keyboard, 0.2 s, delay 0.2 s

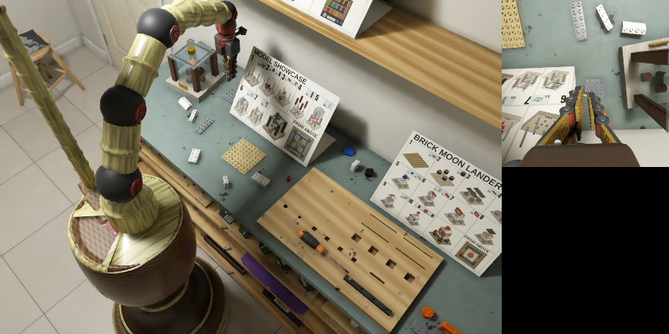R -96 1132 1282, 0 100 -1, -72 1 69, 8. Base. Camera 1298, -1 81 59, 100 1 0

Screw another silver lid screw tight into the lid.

> a23 r18 w49 q4 x8
